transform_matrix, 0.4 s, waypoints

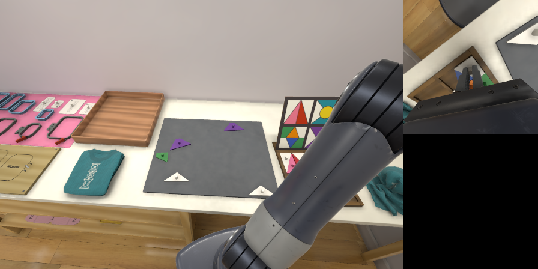R 214 -325 36, 0 -1 -100, 59 81 0, 10. Base. Camera 17 130 690, 66 -19 -73, -28 -96 0
matrix: -0.806 0.591 0.004 0.214 0.591 0.806 -0.009 -0.325 -0.008 -0.005 -1.000 0.036; gripper: 0.010
base: 0.000 0.000 0.000

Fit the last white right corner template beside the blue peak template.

matrix: -0.806 0.591 0.004 0.214 0.591 0.806 -0.008 -0.325 -0.008 -0.004 -1.000 0.029; gripper: 0.000
